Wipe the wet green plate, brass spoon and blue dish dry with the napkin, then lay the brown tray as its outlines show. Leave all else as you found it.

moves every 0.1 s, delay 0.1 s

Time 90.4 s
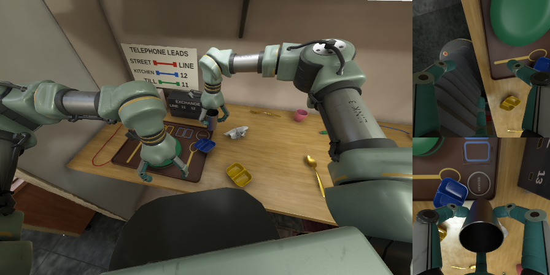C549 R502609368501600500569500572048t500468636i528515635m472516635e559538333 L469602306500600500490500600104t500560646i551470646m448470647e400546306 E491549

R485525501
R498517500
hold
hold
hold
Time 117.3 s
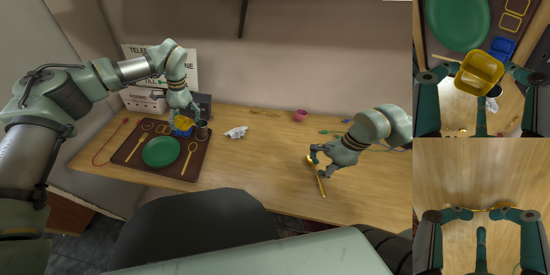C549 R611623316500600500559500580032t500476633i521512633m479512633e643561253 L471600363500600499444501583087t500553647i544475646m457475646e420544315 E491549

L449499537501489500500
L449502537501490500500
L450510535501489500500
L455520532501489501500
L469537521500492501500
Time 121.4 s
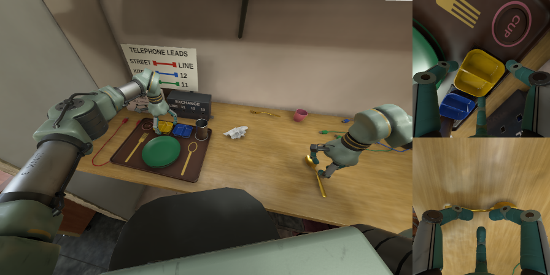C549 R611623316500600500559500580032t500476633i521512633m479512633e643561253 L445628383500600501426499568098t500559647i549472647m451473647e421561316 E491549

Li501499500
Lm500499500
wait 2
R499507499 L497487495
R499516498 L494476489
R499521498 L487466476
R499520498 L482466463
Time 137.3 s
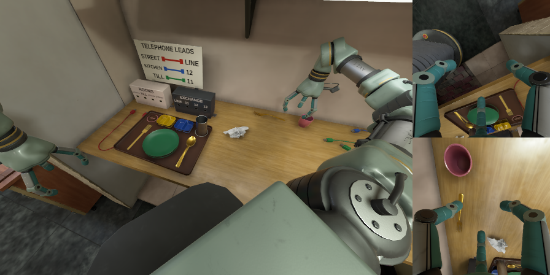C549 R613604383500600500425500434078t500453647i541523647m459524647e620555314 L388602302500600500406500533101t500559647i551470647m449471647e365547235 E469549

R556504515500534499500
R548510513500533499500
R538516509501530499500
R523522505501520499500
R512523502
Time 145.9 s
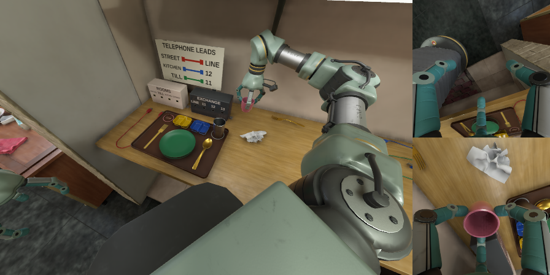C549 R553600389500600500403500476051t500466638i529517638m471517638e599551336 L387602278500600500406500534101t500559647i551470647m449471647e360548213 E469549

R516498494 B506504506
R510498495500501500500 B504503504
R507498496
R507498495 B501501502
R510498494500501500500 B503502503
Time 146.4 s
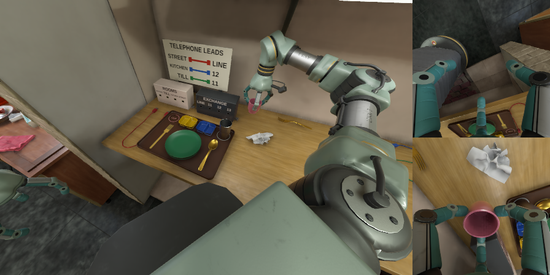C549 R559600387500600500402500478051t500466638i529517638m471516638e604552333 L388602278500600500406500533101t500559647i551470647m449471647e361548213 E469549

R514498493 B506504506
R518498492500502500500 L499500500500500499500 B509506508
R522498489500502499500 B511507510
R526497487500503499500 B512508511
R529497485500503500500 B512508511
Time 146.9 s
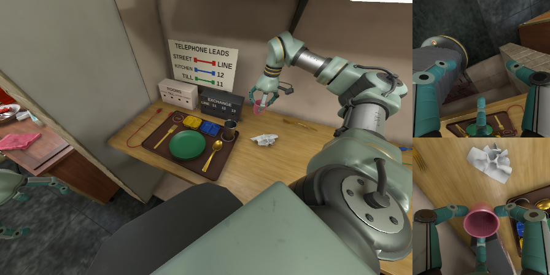C549 R567600384500600500402500480051t500466638i529517638m471516638e608552328 L387602279500600500406501534101t500559647i551470647m449471647e360548213 E469549

R531498484500503500500 B512508511
R531498484500503500500 B512508512
R528498485500502500500 B511507511
R524498487500502500500 B510507510
R521498488500502500500 B509506508
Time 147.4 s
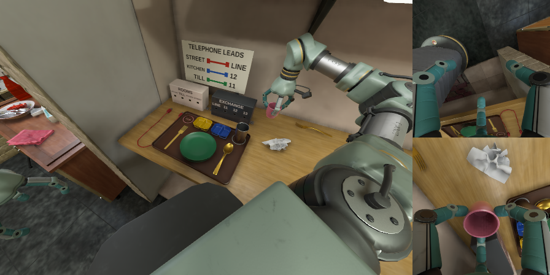C549 R579600378500600500401500484051t500466638i529517638m471516638e616553319 L388602279500600500406500533101t500559647i551470647m449471647e360548214 E469549

R516498490 B507504507
R511498493 B504502504
B502501502
hold
hold
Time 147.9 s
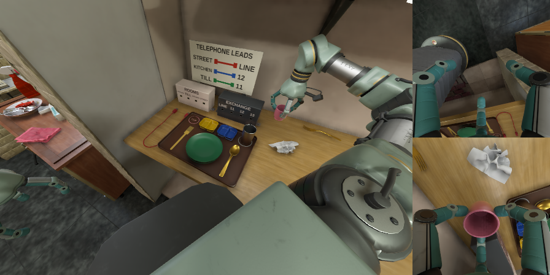C549 R586600374500600500401500486051t500466638i529517638m471516638e620554314 L388602279500600500406500534101t500559647i551470647m449471647e360548214 E469549

R499498499
hold
hold
hold
hold
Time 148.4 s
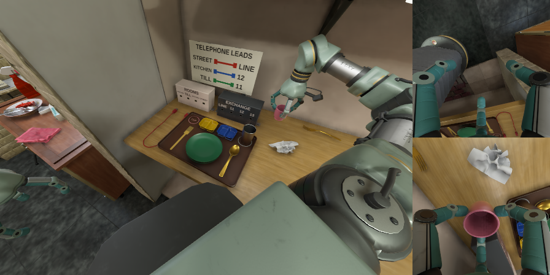C549 R586600374500600500401500486051t500466638i529517638m471516638e620554314 L387602279500600500406500533101t500559647i551470647m449471647e360548214 E469549

R487495494
R472493489
R454490484
R444489483
R438490487
R436492493
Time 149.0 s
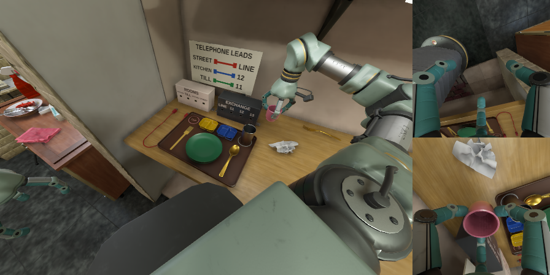C549 R569598370500600500401500486051t500466638i529517638m471516638e615553321 L387602279500600500406500534101t500559647i551470647m449471647e360548214 E469549

R435494501
R435496508
R437499515e453495539
R438501519e449494537
R440502522e447498534
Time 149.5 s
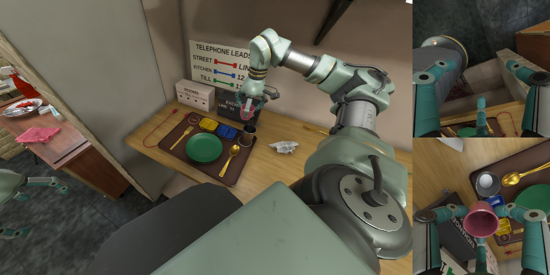C549 R540597373500600499401500486051t500466638i529517638m471516638e596551338 L388602279500600500406500533101t500559647i551470647m449471647e361548214 E469549

R440504523e444499531
R441506525e441501528
R442507526
R442507527
R442508527
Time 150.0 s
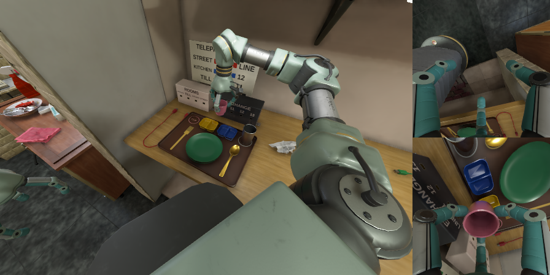C549 R512600385500600499401500486051t500466638i529517638m471516638e570550351 L388602279500600500406500533101t500559647i551470647m449471647e361548213 E469549

R443511527
R446516526
R453527522
R463537517
R479540510
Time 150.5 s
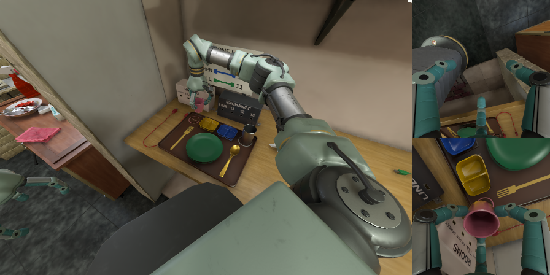C549 R488608397500600499401500486051t500466638i529517638m471516638e542555354 L388602278500600500406500533101t500559647i551470647m449471647e361548213 E469549

R493534505
R501520501
hold
hold
hold
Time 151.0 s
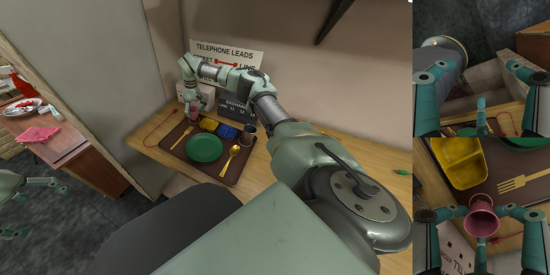C549 R484620399500600499401500486051t500466638i529517638m471516638e539561354 L388602278500600500406500533101t500559647i551470647m449471647e361548213 E469549

hold
R500504499
R501510498
R501512498
R501509499
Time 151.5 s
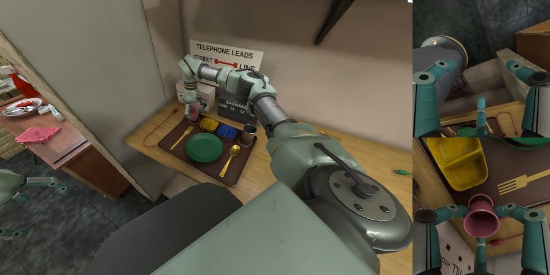C549 R484623399500600500401500486051t500466638i529517638m471516638e539563354 L388602278500600500406500533101t500559647i551470647m449471647e361548213 E469549

R501504499
hold
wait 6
R502499499t500503500i496498499m505498499
Rt500499500i499500500m501500500
Rt500498502i501501502m499501502
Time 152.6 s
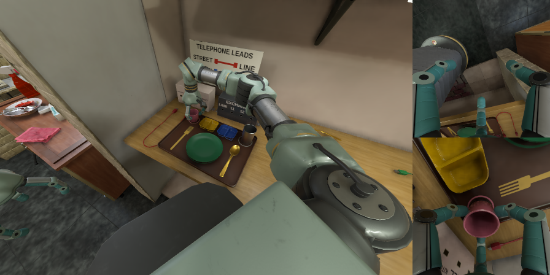C549 R484625399500600500401500486052t500465639i529517638m471517638e539563354 L388602278500600500406500533101t500559647i551470647m449471647e361548213 E469549

Rt500498503i502501504m498501504
Rt500497504i503502505m497502505
Rt500495506i505503507m494503507
Rt500495505i505503505m495503505
hold
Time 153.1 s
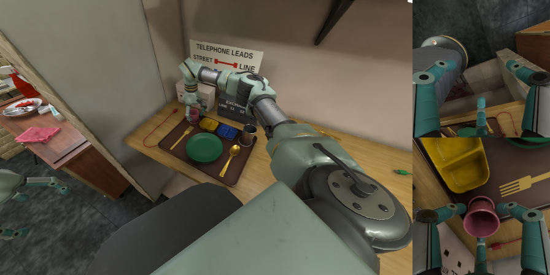C549 R484625399500600500401500486064t500460645i535520645m465520645e539564354 L388602278500600500406500533101t500559647i551470647m449471647e361548213 E469549

Rt500498501i502501501m498501501
Rt500498500m499501500
Ri501501500
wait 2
R500484499
R501469498
R505451496
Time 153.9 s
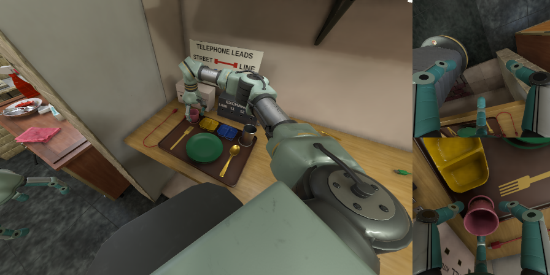C549 R484620399500600500401500486071t500456647i538522646m462522646e539561354 L388602278500600500406501533101t500559647i551470647m449471647e361548213 E469549

R513447493501500500500t500504495i496498495m503498495
R530455486501501500500t500509491i490494486m510494486
R546470478501502500500t500511487i490494487m510494487
R557485473500503500500t500512490i491495491m509495491
R560493471500502500500i492495497m508496497
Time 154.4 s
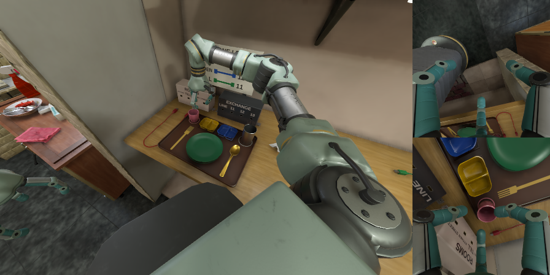C549 R498603392500600502401500488047t500468634i527516633m473515633e558552353 L388602278501600500406501533101t500559647i551470647m449471647e361548213 E469549

R561498471500502499500i497498499m503499499
R560499471500502499500t500503500i496497500m505498500
R559499471500502499500t500503501i499500500m501500500
R559498470500502499500t500496502i496498498m504497498
R560498471500502499500t500503500i499499500m501499500
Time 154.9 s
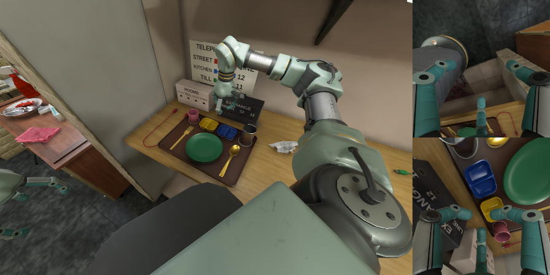C549 R525603379501600503400501491035t500474634i522513632m478513633e587553344 L388602279500600500406500533101t500559647i551470647m449471647e361548213 E469549

R561499472500503500500t500503498i497498499m503498499
R561500474501503500500t500507496i496497498m504497498
R562501476t500506496i493496496m507496496
R562502480501502499500t500500501i501501501m499501501
R563503484500502499500t500498502
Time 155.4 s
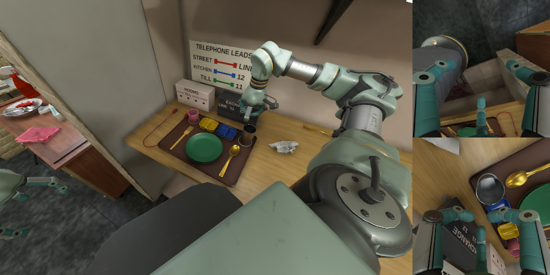C549 R553603368501600504400501495023t500479630i516509630m484509630e611554326 L388602279500600500406500533101t500559647i551470647m449471647e360548214 E469549

R564504488500502499500m495503503
R565505491500502499500
R565506495501503499500
R564507499
R564508503501502499500
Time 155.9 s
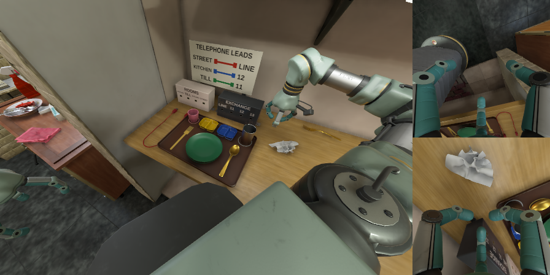C549 R583606365502600505400502499031t500476633i520512632m479512633e625554306 L387602279500600500406500533101t500559647i551470647m449471647e360548214 E469549

R564509505501502499500
R565510506501503499500
R564510506e508501483
R564511506502502499500e506503487
R563511507502502499500
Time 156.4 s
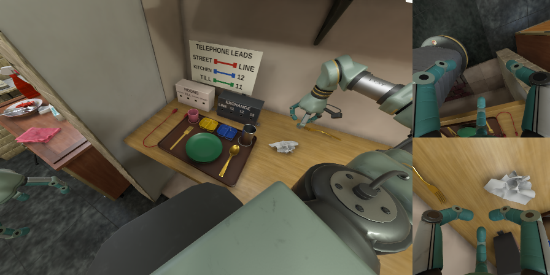C549 R610611367503600505400503502031t500476633i520512632m479512633e629554297 L387602279500600500406500534101t500559647i551470647m449471647e360548214 E469549

R563513508
R563514508501502499500
R562515509
R559516510
R549514509
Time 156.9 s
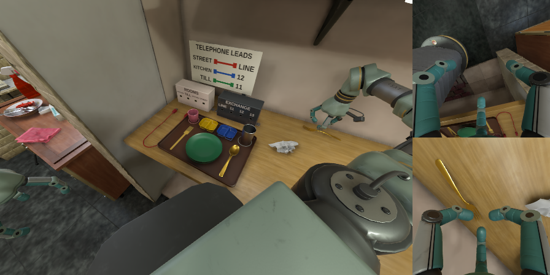C549 R642619372503600507400503504031t500476633i520512632m479512633e628555299 L387602279500600500406500533101t500559647i551470647m449471647e360548214 E469549

R537511507
R520505503
hold
R501498499
hold
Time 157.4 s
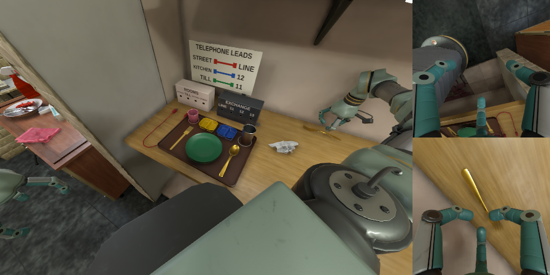C549 R651623374504600507400503504031t500476633i520512632m479512633e626555303 L387602279500600500406500533101t500559647i551470647m449471647e360548214 E469549

hold
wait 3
R498498498
hold
hold
hold
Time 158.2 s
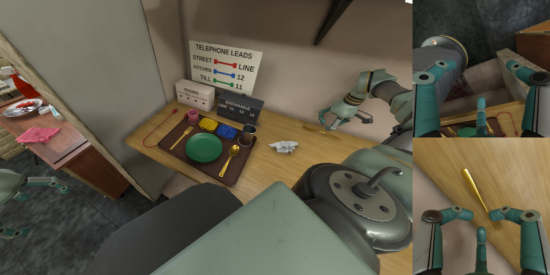C549 R651623374504600507400504504031t500476633i520512632m479512633e626555303 L387602279500600500406500533101t500559647i551470647m449471647e360548214 E469549

R500507499
R500516499
R500521499
R499519499
R499515499
R500511498
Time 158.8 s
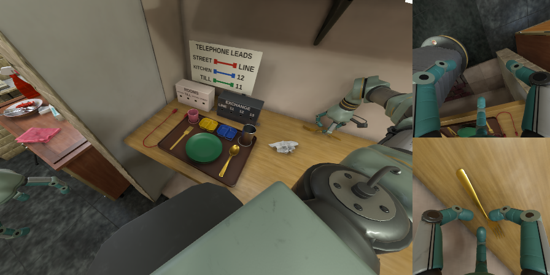C549 R651630374504600507400504504031t500476633i520512632m479512633e626556305 L387602279500600500406500533101t500559647i551470647m449471647e360548214 E469549

R500506498
hold
hold
Rt500505500i497498500m504498500
Rt500506500i496498500m504497500
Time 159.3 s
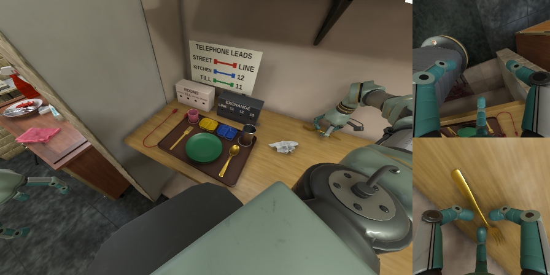C549 R651633374504600507400504504031t500476633i520512632m479512633e625557305 L387602279500600500406500533101t500559647i551470647m449471647e360548214 E469549

Ri496498500m504497500
Rt500504500i496498500m504497500
Rt500503500i496497500m504498500
Rt500503500i496497500m505498500
R500498499t500504500i496497500m505498500
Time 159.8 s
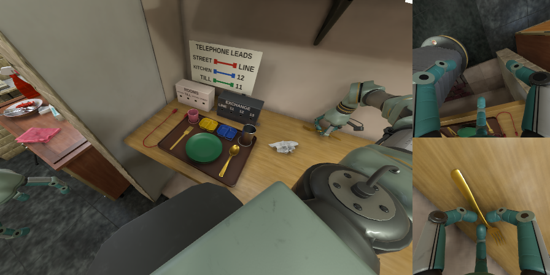C549 R651633374504600507400504504016t500484633i514508633m486508633e625557305 L387602279500600500406500533101t500559647i551470647m449471647e360548214 E469549

Rt500504500i496498500m505497500
Rt500504500i495498500m504497500
Rt500505500i500500499m500499500
Ri500500499
Rt500505499
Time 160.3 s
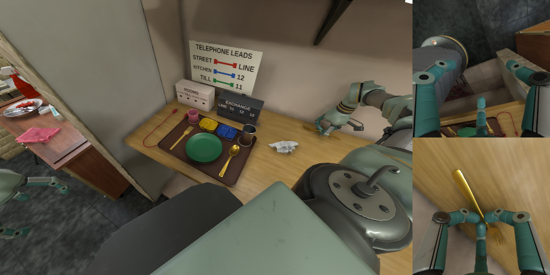C549 R651633374504600507400504504009t500489633i512508633m489506633e625557305 L387602279500600500406500533101t500559647i551470647m449471647e360548214 E469549

Rt500506499
hold
Rt500501499i496497498m504499498
Rt500502497i493495495m506497496
Rm506497496
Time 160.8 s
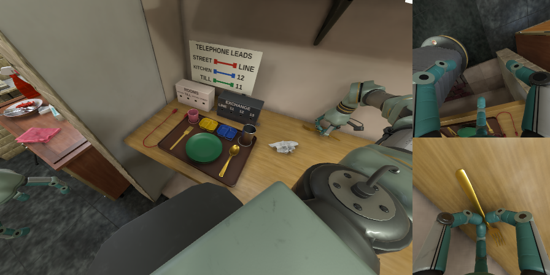C549 R651633374504600507400504504006t500492633i512508633m491505632e625557306 L387602279500600500406500533101t500559647i551470647m449471647e360548214 E469549

Rt500504497m505497497
hold
hold
R497487495t500502499i495496498m503499499e503501493
R494475491500499500500e509498485
R485465487499493500500e511496478
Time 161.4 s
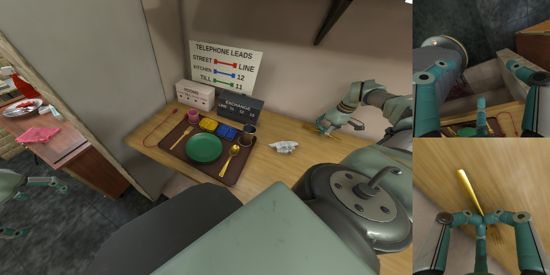C549 R650629373504600507400503504002t500493632i510507632m492504631e627557302 L387602279500600500406500533101t500559647i551470647m449471647e360548214 E469549

R474464485498484500500
R460466484497474501500
R450470484497467501500
R446474484496464501500
R446477485496462500500
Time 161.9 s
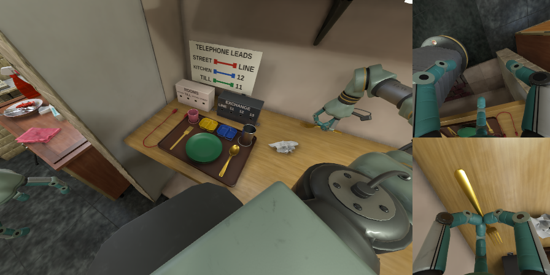C549 R632615366501600504406503465002t500493632i510507632m492503632e630552293 L387602279500600500406500534101t500559647i551470647m449471647e360548214 E469549

R446479486496461500500e500494499
R445482488497461501500e498497505
R445484489498462501500e497498508
R445487490499462501500e496500511
R445488491500462501500
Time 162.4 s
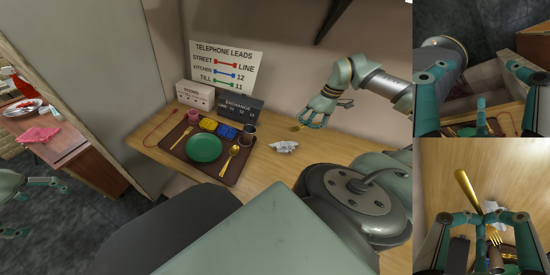C549 R607608361500600500444500417002t500493632i510507632m492503632e630550294 L387602279500600500406500533101t500559647i551470647m449471647e360548214 E469549

R444489493500461501500
R444491493500461500500
R445492494499461500500
R444492494500462500500
R442492494500462501500
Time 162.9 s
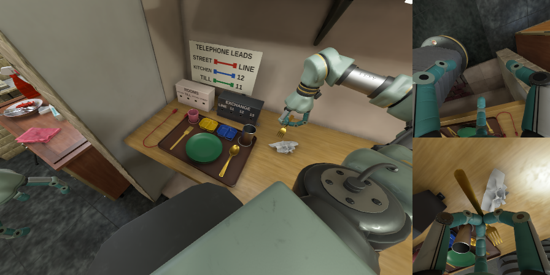C549 R584604359500600500497500400002t500493632i510507632m492503632e627551301 L387602279500600500406500533101t500559647i551470647m449471647e360548214 E469549

R442493494500462501500
R443494495500461500500
R444495496500461500500
R445496497500462500500
R448497498499462501500
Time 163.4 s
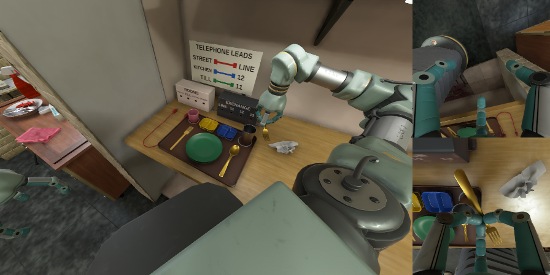C549 R556602357500600500561500420002t500493632i510507632m492503632e615555321 L387602279500600500406500533101t500559647i551470647m449471647e360548214 E469549

R450498498500462500500
R453500499500461500500e465503534
R453501499500461500500
R453501500500461501500
R452502500500462501500
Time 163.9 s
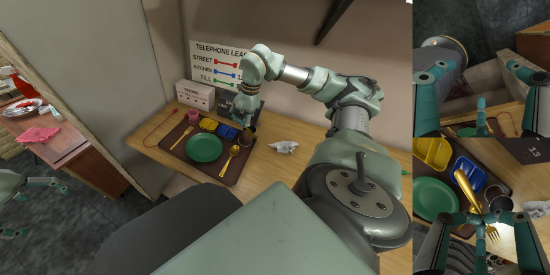C549 R533602357500600500596500471002t500493632i510507632m492503632e599557337 L388602279500600500406500533101t500559647i551470647m449471647e361548214 E469549

R450503502500462501500
R449505503500462500500
R449506503500461500500
R451507503500461500500
R455507503500461501500
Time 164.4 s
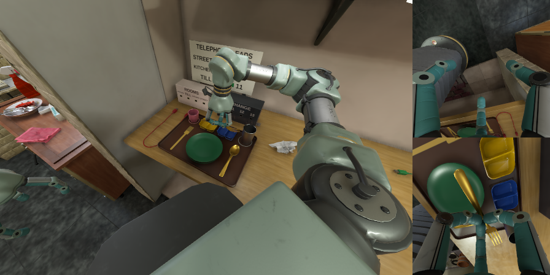C549 R512605359501600499597500525002t500493632i510507632m492503632e583557346 L388602279500600500406500533101t500559647i551470647m449471647e361548214 E469549

R458507504500462501500
R460508504501462501500
R461508505501461501500
R459510505500461500500
R458512506500461500500
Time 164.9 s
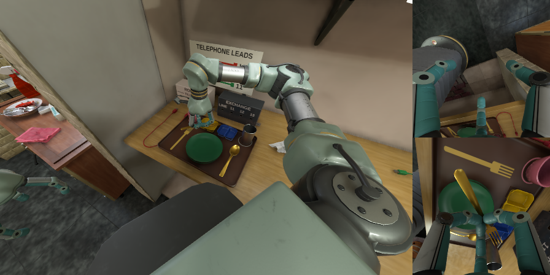C549 R491610361500600500559500581002t500493632i510507632m492503632e561556353 L388602279500600500406500533101t500559647i551470647m449471647e361548214 E469549

R457514506500462500500
R459517506501462501500e457506503
R465521505501464501500e462509501
R473525504500469501500e469513500
R484526503500480501500e480514499
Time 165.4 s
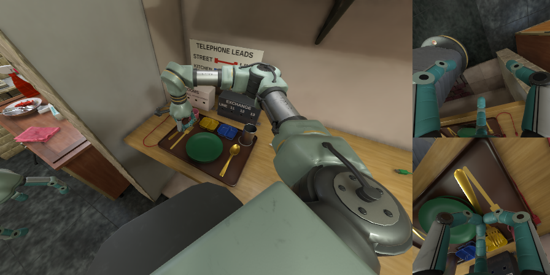C549 R473618364501600500505500600002t500493632i510507632m492503632e543557354 L388602278500600500406500533101t500559647i551470647m449471647e361548213 E469549

R494529501e489519499
R499518500e495513499
R501509499e499509499
R501500499
hold
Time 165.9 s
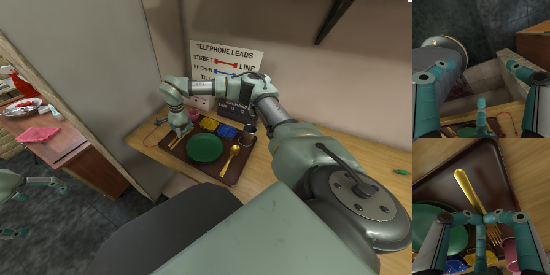C549 R471627365500600500497500600002t500493632i510507632m492503632e541563354 L388602278500600500406500533101t500559647i551470647m449471647e361548213 E469549

hold
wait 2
R502498500
hold
hold
R502499500
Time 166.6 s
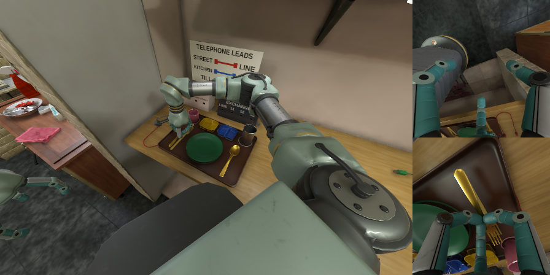C549 R471627365500600500497500600002t500493632i510507632m492503632e541563354 L388602278501600500406501533101t500559647i551470647m449471647e361548213 E469549

hold
hold
hold
R500505499500498500500
R499510500500496500500
R499512500500496500500
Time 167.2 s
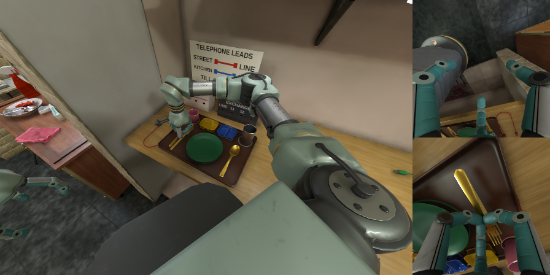C549 R472627365500600500497500600002t500493632i510507632m492503632e541563354 L388602278500600500406500533101t500559647i551470647m449471647e361548213 E469549

R500509500
R501505499
hold
hold
hold
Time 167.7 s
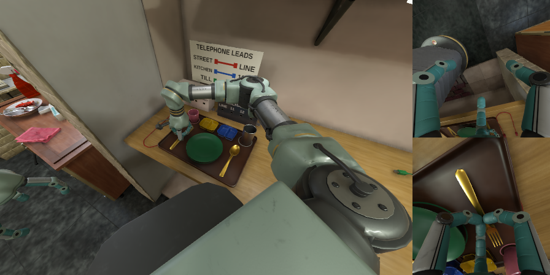C549 R471631365500600500493500600002t500493632i510507632m492503631e541565354 L388602278500600500406500533101t500559647i551470647m449471647e361548214 E469549

Rm503500498
Rt500498499i500499498m499502499
Rt500490502i505502500m493505501
R501500500t500486501i509505501m488508501
R501499500t500486502i510505502m489508502
